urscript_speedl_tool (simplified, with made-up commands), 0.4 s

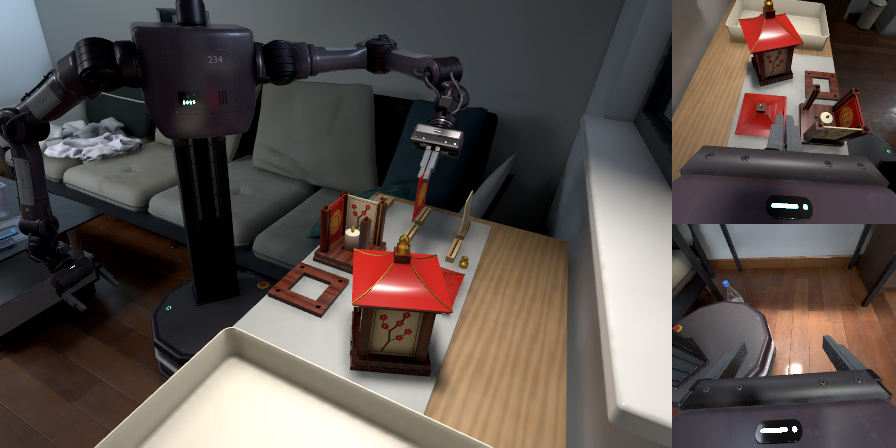R -669 815 931, 77 57 -27, -32 0 -95, 110. L 221 347 847, -34 67 -66, -89 0 46, 2. Base. Camera 1338, 3 50 87, 100 -5 0

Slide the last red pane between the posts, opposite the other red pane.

right: speedl(in_tool([0.000, 0.000, 0.000, 0.00, 0.00, 0.00]), a=5)
right: rq_move(0)
left: speedl(in_tool([0.131, 0.155, 0.022, 0.00, 0.00, 0.00]), a=5)
left: rq_move(255)
set_base([0.000, 0.000, 0.000])
